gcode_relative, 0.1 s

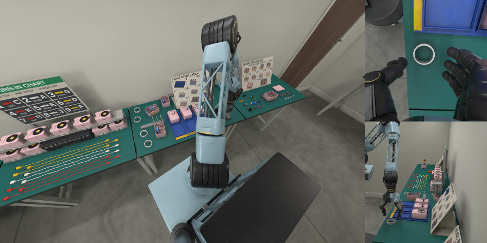R 366 -496 877, 3 10 -99, 98 -22 1, 79, tips 0 -52 176, 30 50 178, 0 50 178, -30 50 178. Camera 1 161 1699, 49 -34 -80, -57 -82 0

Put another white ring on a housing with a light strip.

G91 G1 X-1.8 Y1.0 Z-8.5 A0.0 B0.0 C0.0 S79.6
